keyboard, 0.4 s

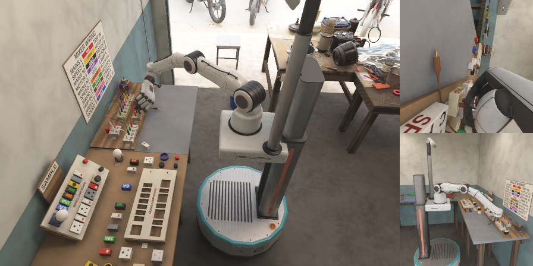R -400 1077 1275, -71 55 -44, 51 -3 -86, 0, tips 20 57 154, 26 80 158, 9 63 90, -15 61 80, -31 59 72. Base. Camera 1132, 0 71 71, 100 0 0

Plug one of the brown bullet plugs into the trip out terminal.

> a1 r9 thumb -9 -30 18 index -7 32 21
